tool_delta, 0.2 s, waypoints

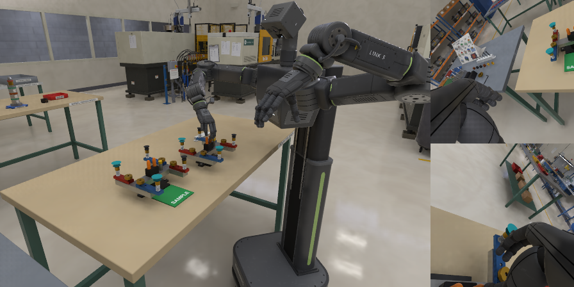R -28 382 1099, 0 100 0, 48 0 -88, 37, tips 13 14 105, 20 64 105, 5 64 105, -8 34 55, -18 33 50. L 147 172 603, 0 100 0, 97 0 24, 81, tips 13 10 103, 18 -89 104, 3 -89 105, -11 -90 102, -24 -88 86. Base. Camera 521, 0 36 93, 100 0 0

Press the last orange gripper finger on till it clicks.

R500502501500500500501t500499500i500500500m500500500r500500500l500500500 L500500500500500500500 B500500500
